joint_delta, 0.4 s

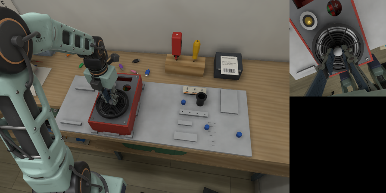R joints -12 14 -10 126 3 40 11, 401 22 150, 0 0 -100, -19 -98 0, 22. Torso joints 397. Base. Camera -47 -259 862, 55 17 -82, 17 -98 -9

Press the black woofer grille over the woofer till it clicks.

R502510501504503486497492 B500500500
